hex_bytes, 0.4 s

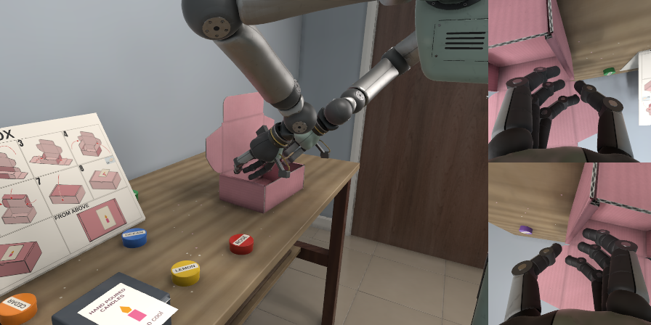R 130 319 1108, -62 67 42, -39 20 -90, 25, tips 0 -22 144, 23 28 145, 0 21 146, -23 -2 141. L 3 309 913, -56 70 45, -74 -17 -66, 14, tips 0 17 144, 23 -23 146, 0 -15 147, -23 11 138. Base. Camera 423, 0 30 95, 100 -2 0

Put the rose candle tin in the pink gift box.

76069468B80080080083880075780A8008B280780089A80880092581686397B655833A4371AA288008B080280073F80480075C7FA800673841800800800
